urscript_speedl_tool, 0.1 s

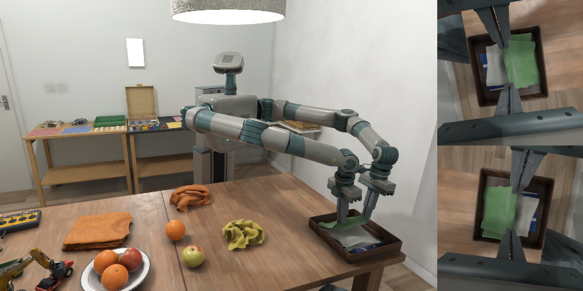R 488 611 911, 11 99 4, 30 1 -95, 3. L 603 610 946, -12 99 -3, -29 0 96, 3. Base. Camera 712, 0 32 95, 100 0 0

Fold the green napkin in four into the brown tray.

speedl(in_tool([0.001, 0.041, 0.049, -0.04, -0.02, -0.01]), a=5) # right
rq_move(244) # right
speedl(in_tool([0.000, -0.048, 0.051, 0.00, 0.00, 0.00]), a=5) # left
rq_move(246) # left
set_base([0.000, 0.000, 0.00])
